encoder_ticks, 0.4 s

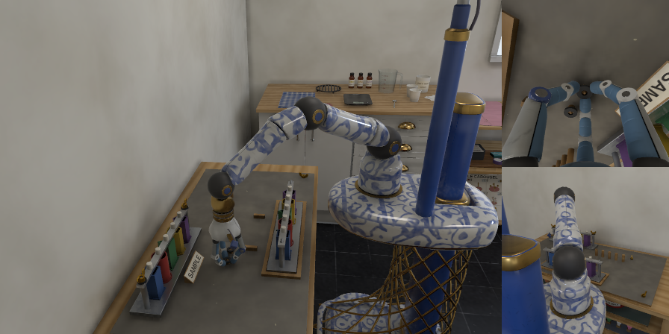R joints -35 56 5 67 -5 57 41, 528 362 911, 0 0 -100, 100 0 0, 18, tips 0 -18 147, 14 8 147, -15 9 146. Torso joints 589. Base. Camera 271 1263 1681, 17 -88 -45, -98 -17 -4
1648,2687,2103,2808,1990,2698,2509,18,0,-18,147,14,8,147,-15,9,146,589,0,0,2048

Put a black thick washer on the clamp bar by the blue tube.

1647,2651,2104,2809,1993,2733,2509,3,0,-9,142,4,2,141,-5,2,141,590,0,0,2048
